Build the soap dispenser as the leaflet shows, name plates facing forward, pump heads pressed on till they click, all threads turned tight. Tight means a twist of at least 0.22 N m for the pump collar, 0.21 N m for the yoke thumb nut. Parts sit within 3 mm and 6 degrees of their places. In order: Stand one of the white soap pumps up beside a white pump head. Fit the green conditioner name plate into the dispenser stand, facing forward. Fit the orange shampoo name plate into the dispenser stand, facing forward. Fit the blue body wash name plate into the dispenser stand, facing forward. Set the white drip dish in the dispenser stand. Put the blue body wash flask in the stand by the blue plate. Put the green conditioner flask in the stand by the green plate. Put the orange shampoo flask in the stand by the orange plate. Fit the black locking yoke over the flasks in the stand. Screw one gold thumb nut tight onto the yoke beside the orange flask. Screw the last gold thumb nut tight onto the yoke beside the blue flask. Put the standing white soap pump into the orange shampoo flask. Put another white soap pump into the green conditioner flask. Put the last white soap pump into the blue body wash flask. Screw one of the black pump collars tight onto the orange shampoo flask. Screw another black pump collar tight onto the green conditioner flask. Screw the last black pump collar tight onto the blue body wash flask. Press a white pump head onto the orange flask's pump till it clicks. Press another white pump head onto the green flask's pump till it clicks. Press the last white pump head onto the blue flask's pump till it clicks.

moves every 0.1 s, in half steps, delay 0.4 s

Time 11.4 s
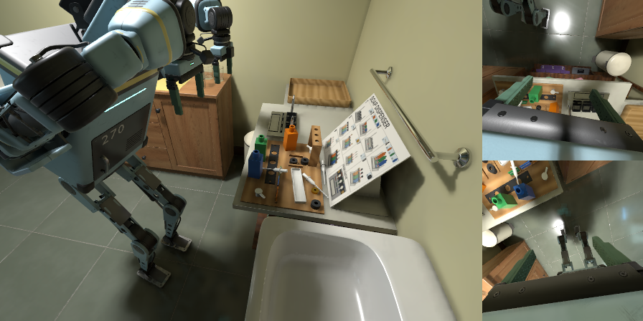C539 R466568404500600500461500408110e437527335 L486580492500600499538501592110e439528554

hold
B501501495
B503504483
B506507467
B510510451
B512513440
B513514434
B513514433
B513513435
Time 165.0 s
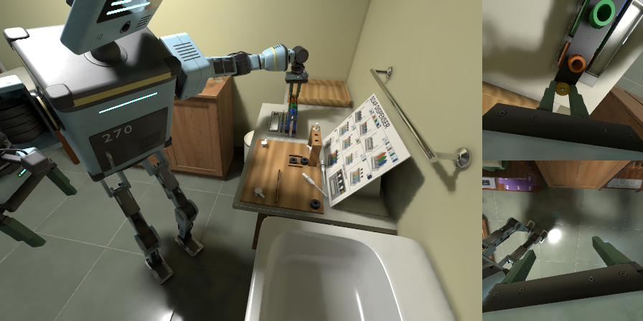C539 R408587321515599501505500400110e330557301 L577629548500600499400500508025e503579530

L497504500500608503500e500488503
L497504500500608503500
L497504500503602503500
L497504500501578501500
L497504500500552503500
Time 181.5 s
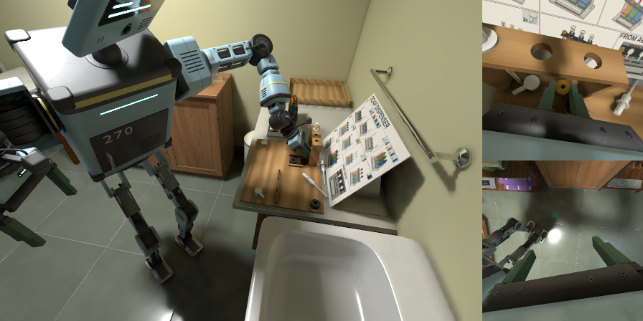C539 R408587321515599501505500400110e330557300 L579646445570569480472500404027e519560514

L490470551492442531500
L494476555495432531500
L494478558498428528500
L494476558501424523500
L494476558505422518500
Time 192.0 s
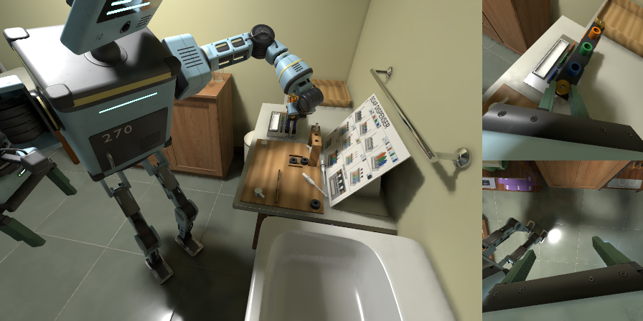C539 R408587321515599501505500400110e330557301 L565626491490571570599499515025e525548501

L497502503
L496498502
hold
L494500500
L494504500
L499498501500500500500
L496498502
hold
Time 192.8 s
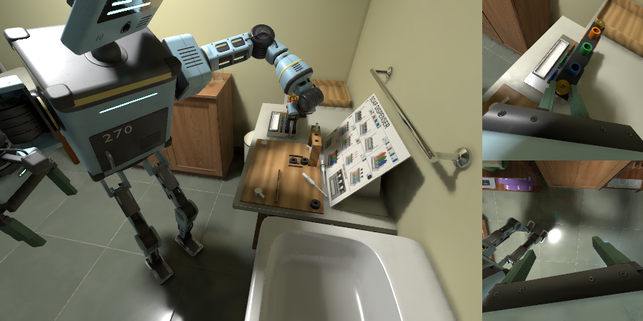C539 R408587321515599501505500400110e330557301 L565626491490571570599499515025e524548501

hold
hold
hold
hold
L496502502
L493504502
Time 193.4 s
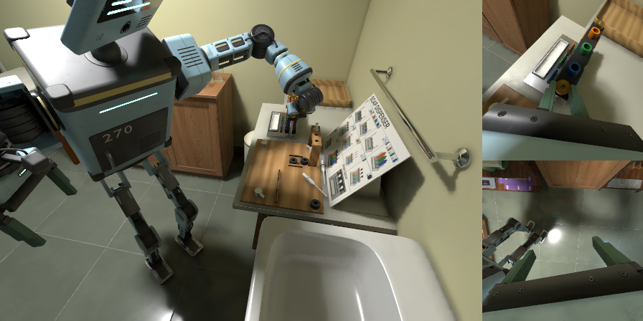C539 R408587321515599501505500400110e330557301 L565626491491571570599499514025e524548501

L493504502500498503500
L494506503
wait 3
L496506502
L499506501
L499506501499500501500
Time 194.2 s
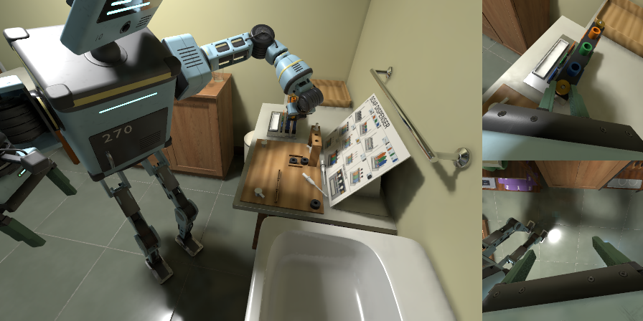C539 R408587321515599501505500400110e330557301 L565626491491571570599499514025e524548501

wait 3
L500506500
hold
L497504500
L496506502
hold
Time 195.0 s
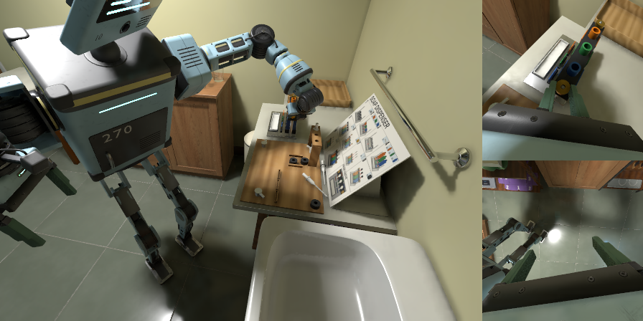C539 R408587321515599501505500400110e330557301 L565626491490571570599499514025e525548500

L497504503
L499506504
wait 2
L500506503
L501506501
hold
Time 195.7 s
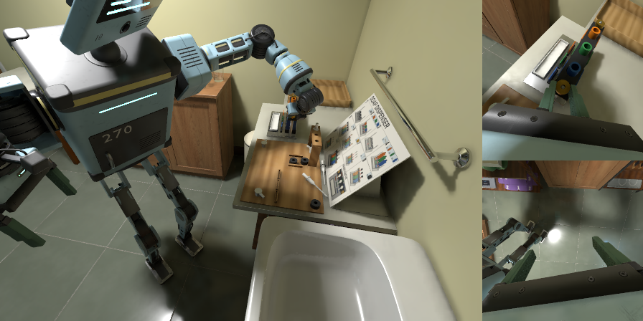C539 R408587321515599501505500400110e330557301 L565626491491571570599499514025e525548501

L500506500
L501506499
L500506497
L498506496
L497506497
L494504497
hold
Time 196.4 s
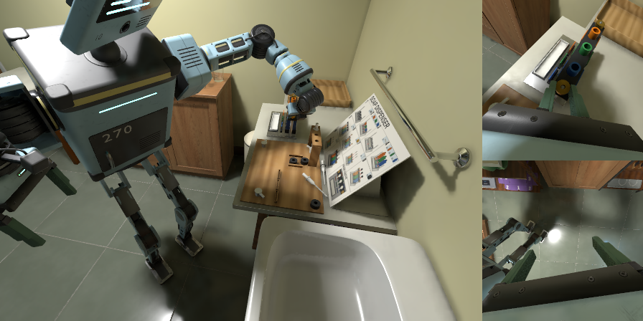C539 R408587321515599501505500400110e330557301 L565626491490571570599499515025e525548500

L493506499
L490504499
hold
L492504500
L496504502499500501500
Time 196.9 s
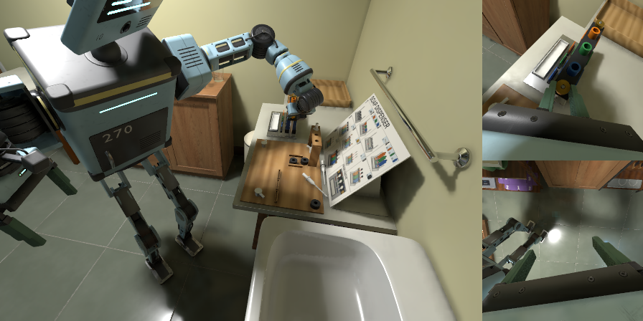C539 R408587321515599501505500400110e330557301 L565626491491571570599499514025e525548501

L500504503
L503506503499502501500
L506506503
hold
L504504501499498501500
